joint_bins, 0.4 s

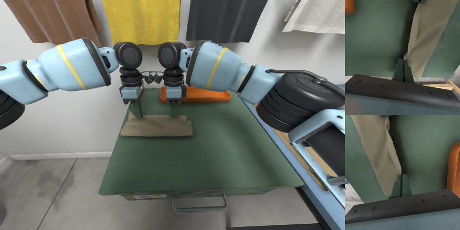R joints 129 4 -85 62 101 -102 -32, 567 -4 833, -22 0 -98, 98 3 -22, 2. L joints 133 25 -92 79 105 -98 -34, 566 131 834, -20 -1 -98, -98 -1 20, 2. Torso joints 251. Base. Head 0 45. Camera 242 0 1154, 71 0 -71, 0 -100 0

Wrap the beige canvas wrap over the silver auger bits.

127 128 128 127 127 129 127 12 127 127 128 126 127 129 127 0 128 128 128 128 128 128
